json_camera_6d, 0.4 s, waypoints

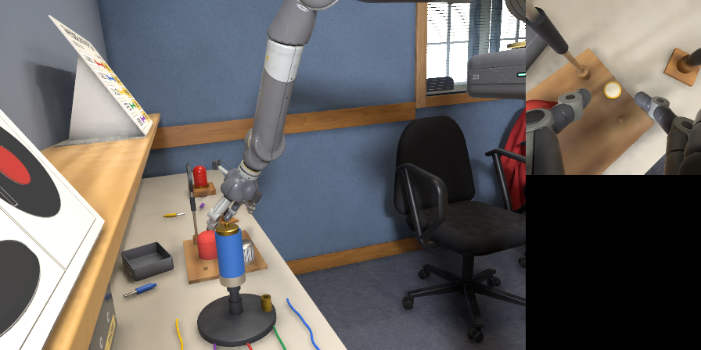R -121 129 1071, -45 76 46, 46 -24 85, 59, tips 0 -42 176, 30 123 159, 0 40 178, -30 122 160. Base. Camera 430, -8 -97 -23
{"arm": {"position": [-0.121, 0.129, 1.071], "rotation": [-0.760, -0.602, 0.246, 0.464, -0.238, 0.853], "gripper": 0.059, "thumb": [0.000, -0.042, 0.176], "index": [0.030, 0.123, 0.159], "middle": [0.000, 0.040, 0.178], "ring": [-0.030, 0.122, 0.160]}, "base": [0.000, 0.000, 0.000]}

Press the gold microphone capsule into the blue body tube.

{"arm": {"position": [-0.125, 0.145, 1.077], "rotation": [-0.760, -0.602, 0.245, 0.464, -0.238, 0.853], "gripper": 0.043, "thumb": [0.000, -0.035, 0.176], "index": [0.030, 0.125, 0.157], "middle": [0.000, 0.030, 0.178], "ring": [-0.030, 0.125, 0.156]}, "base": [0.000, 0.000, 0.000]}
